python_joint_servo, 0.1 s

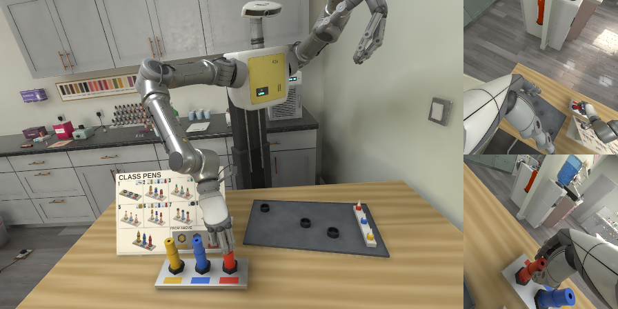R joints 73 79 -109 76 -104 19 -132, 641 -546 114, 0 0 -100, 96 -26 0, 22, tips 15 31 135, 26 70 136, 7 69 136, -11 43 71. L joints 111 2 -31 32 71 -101 80, 694 -204 586, -43 -54 -73, -79 -17 59, 104, tips 9 10 133, 25 -112 135, 6 -113 135, -11 -113 131. Torso joints 893. Base. Camera 1109 -708 593, -83 38 -40, 46 88 -12
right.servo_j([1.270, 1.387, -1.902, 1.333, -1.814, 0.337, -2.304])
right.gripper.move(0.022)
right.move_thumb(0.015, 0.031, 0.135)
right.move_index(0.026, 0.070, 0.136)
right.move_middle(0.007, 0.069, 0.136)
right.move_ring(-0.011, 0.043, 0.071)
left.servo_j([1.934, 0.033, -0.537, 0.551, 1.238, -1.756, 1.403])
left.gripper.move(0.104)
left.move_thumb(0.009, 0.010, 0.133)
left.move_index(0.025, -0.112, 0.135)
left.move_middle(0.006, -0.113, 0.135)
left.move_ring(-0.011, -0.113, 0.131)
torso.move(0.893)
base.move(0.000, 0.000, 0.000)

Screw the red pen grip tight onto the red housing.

right.servo_j([1.273, 1.385, -1.898, 1.339, -1.850, 0.356, -2.250])
right.gripper.move(0.005)
right.move_thumb(0.017, 0.053, 0.128)
right.move_index(0.025, 0.061, 0.133)
right.move_middle(0.006, 0.061, 0.132)
right.move_ring(-0.011, 0.043, 0.069)
left.servo_j([1.934, 0.033, -0.537, 0.550, 1.238, -1.756, 1.403])
